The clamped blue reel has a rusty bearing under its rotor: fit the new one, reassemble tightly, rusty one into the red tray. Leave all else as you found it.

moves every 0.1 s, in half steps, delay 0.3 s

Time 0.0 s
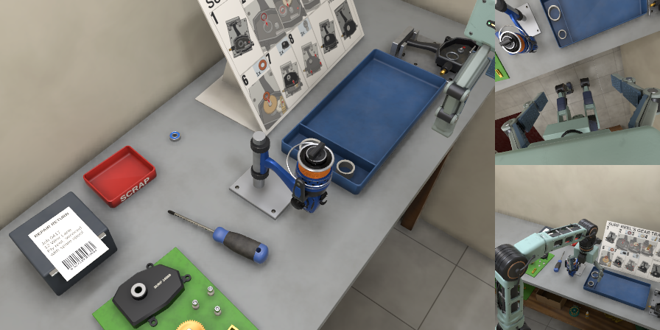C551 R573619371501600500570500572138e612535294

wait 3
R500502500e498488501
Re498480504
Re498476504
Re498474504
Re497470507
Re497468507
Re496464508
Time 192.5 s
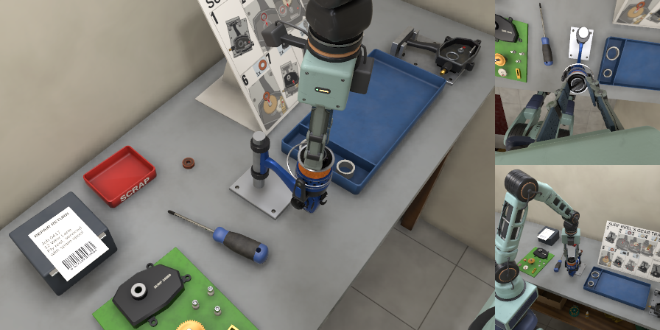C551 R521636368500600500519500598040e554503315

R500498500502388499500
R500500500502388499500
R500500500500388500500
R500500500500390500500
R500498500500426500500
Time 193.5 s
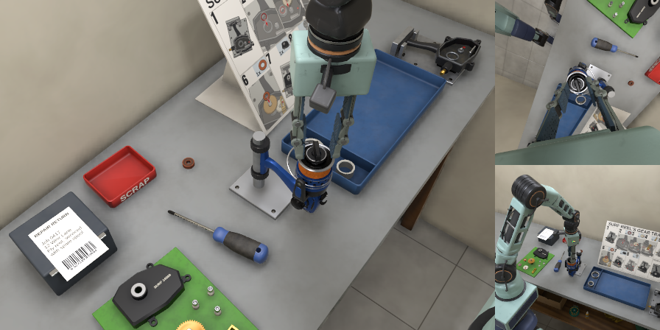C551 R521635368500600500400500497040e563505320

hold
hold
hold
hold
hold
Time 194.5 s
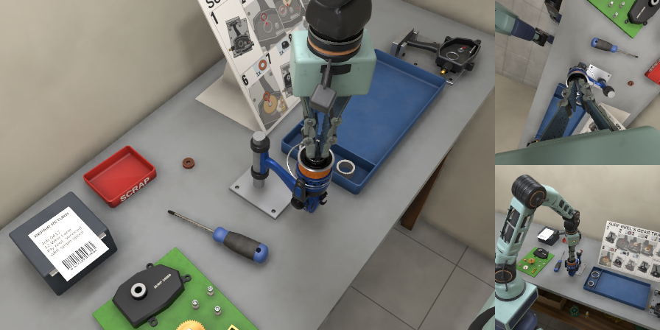C551 R521635368500600500400500498007e563505320

R500500500498598501500
R500500500498600501500
R500500500498598501500
R500500500498598501500
R500500500498598501500
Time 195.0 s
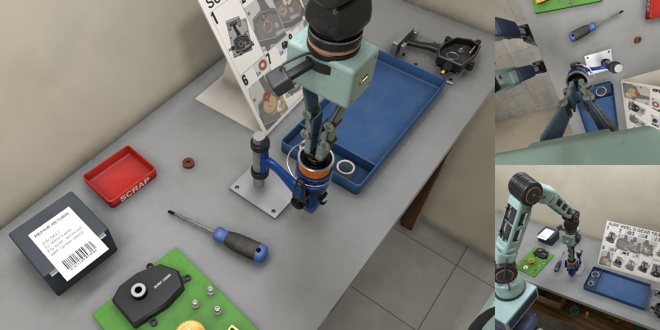C551 R521635368500600501429500570007e558504318

R500500500499598503500
R500500500501598502500
R500500500501600502500
R500500500499598503500
R500500500499598503500
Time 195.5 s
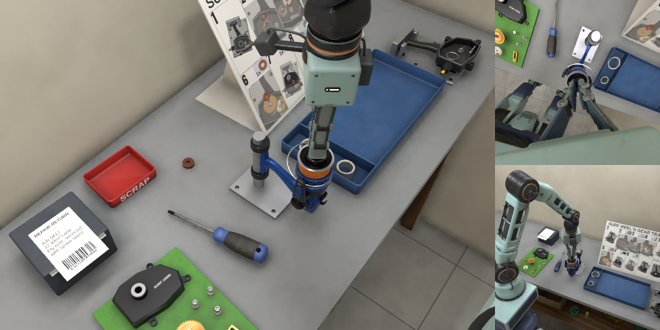C551 R521635368501600500512500599007e554503315

R500500500501590502500
R500500500501576502500
R500500500501570502500
R500500500500570500500
R500500500500572500500
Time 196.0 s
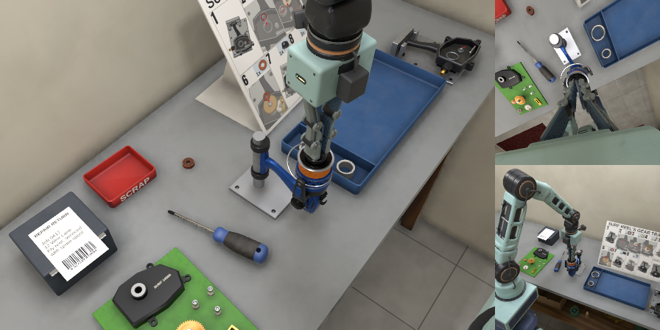C551 R521635368500600500584500554007e550503314

R500500500501568502500
R500500500501550502500
hold
R500500500500512500500
hold
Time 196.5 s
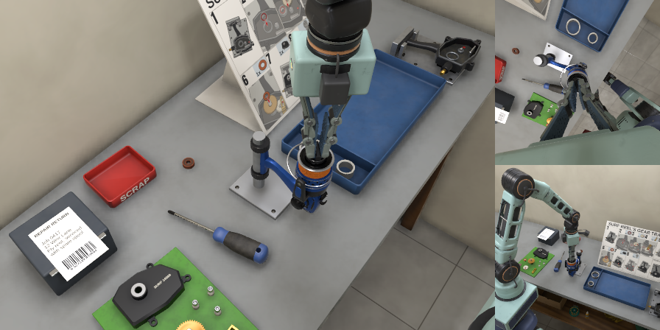C551 R521635368500600500600500498007e548503312

hold
R500500500500506500500
R500500500500508500500
R500500500500510500500
R500500500500512500500
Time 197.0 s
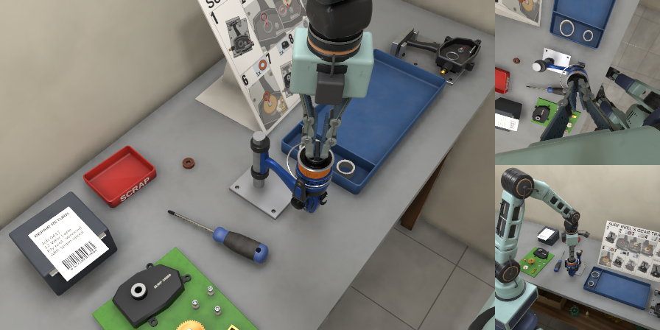C551 R521635368500600500599500488007e548503312

R500500500500512500500
R500500500500498500500
hold
hold
hold
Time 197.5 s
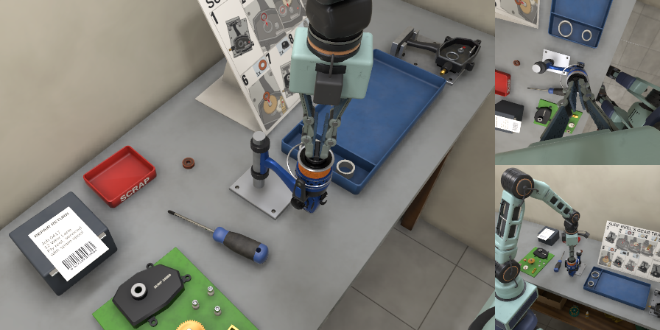C551 R521635368500600500599500484007e548503312

hold
R500500500500500500515
hold
hold
hold
R497492502500496500514
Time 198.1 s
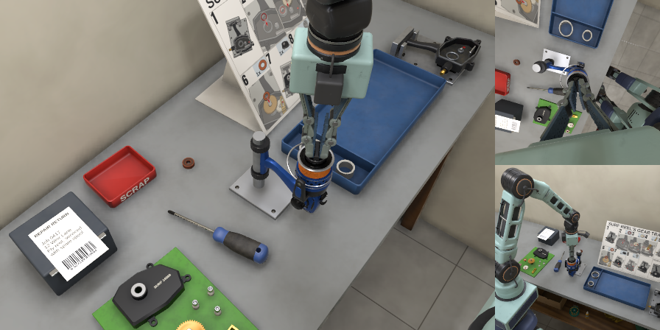C551 R521635368500600500599500486009e548503312

R487478506500492500500
R470474516500486500500
R441488531500480500500
R419506544500476500500
R411514550500476500500
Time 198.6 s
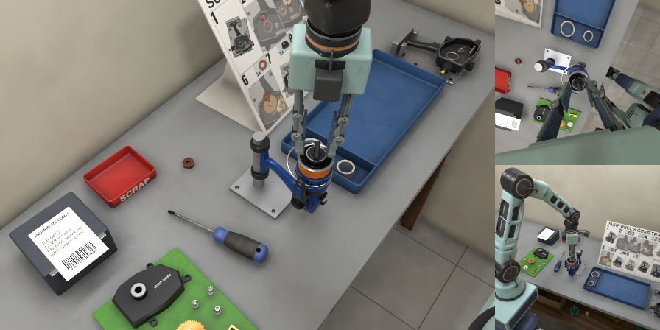C551 R520633369500600500599500488036e548503311

R411512550500478500500
R413510546501478502500
R414512548501476502500
R414512548501476502500
R411518547501476502500
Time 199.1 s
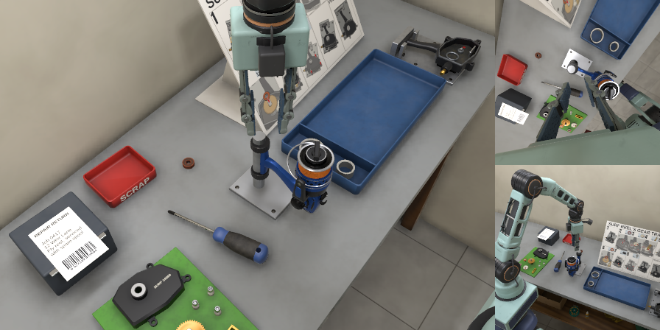C551 R500633380501600499600499509036e538510322

R415526547501476502500
R422540542501474502500
R435560536501472502500
R453578528503470501500
R473590517503472501500
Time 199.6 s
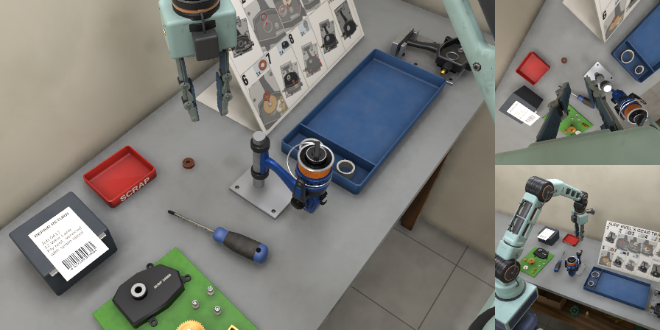C551 R477638393500600499595500531036e525525335

R487596506501474502500
R497600502501476502500
R501590502501480502500
R501568502501486502500
R500544500501490502500
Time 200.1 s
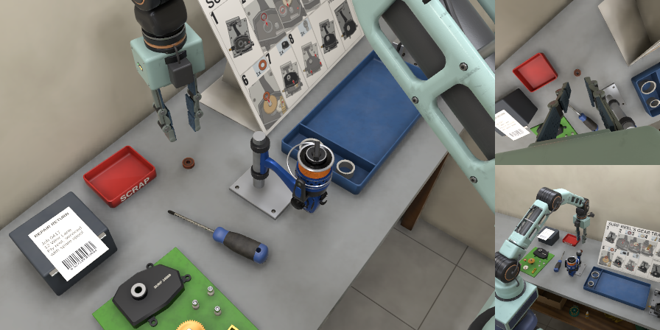C551 R465659400501600499584500554036e516544345

R500522500
R500508500501498502500
hold
hold
R500510500
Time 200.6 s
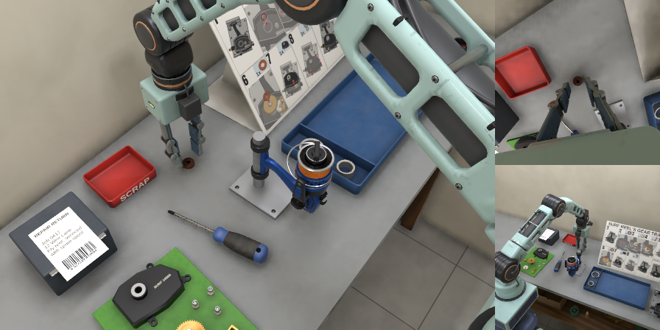C551 R465675400500600500577500564036e514553349

R500520500
R501522502
R500516500
R500510500
R500506500
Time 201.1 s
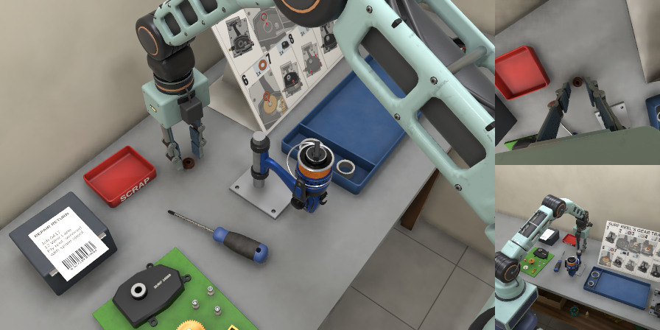C551 R465677400500600500576500565036e514554349

hold
hold
R500500500500500500464
hold
hold
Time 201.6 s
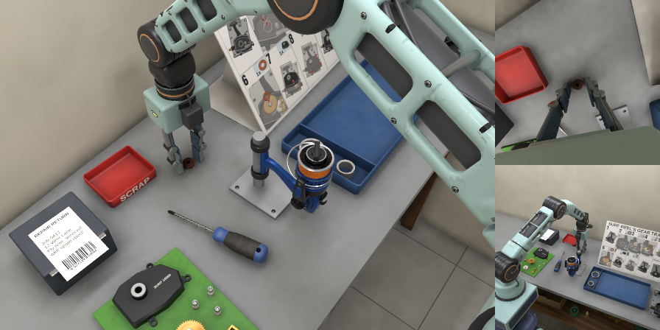C551 R465680400500600500576500565036e513556350

hold
hold
hold
hold
hold
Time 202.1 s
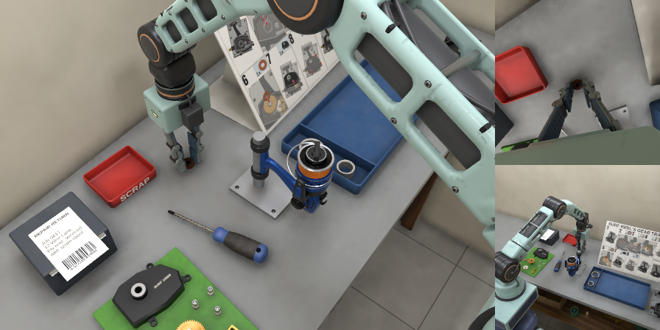C551 R465680400500600500576500565023e513556350

R500476500
R499452498500498500500
R489430495500496500500
R475428493500494500500
R448448485499494498500
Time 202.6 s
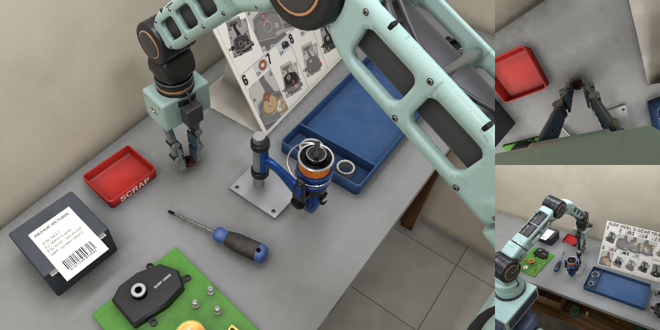C551 R465677400500600500576500565023e514555349

R425476476499494498500
R413496473
R411500474500496500500
R417504475501494502500
R425510476501494502500
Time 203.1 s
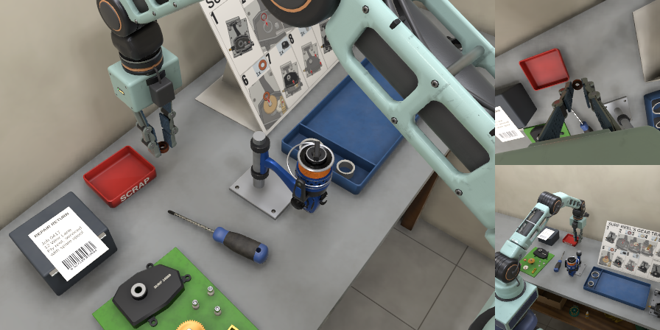C551 R453664396500600500573500568023e511551345

R450518484
R477524494
R493518500
R497508499
R500502500500498500500
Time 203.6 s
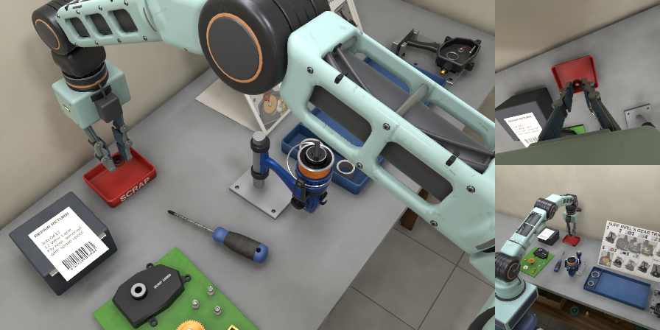C551 R435667391501600500570499571023e500565341

hold
R500500500
hold
R500502500
R500518500
R500532500
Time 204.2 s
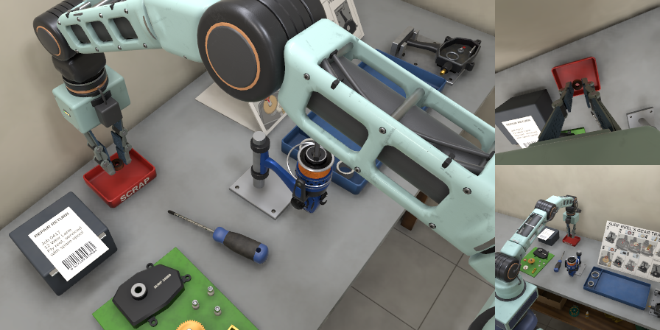C551 R434668391500600500570500571023e499567341

R500538500
R501534502
R500530500
R500524500
R500512500
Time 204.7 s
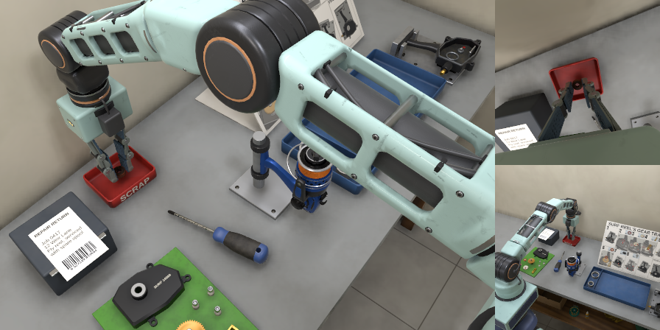C551 R434675391500600500570500571023e498571341

hold
hold
R500500500500500500510
R500500500500500500507
hold
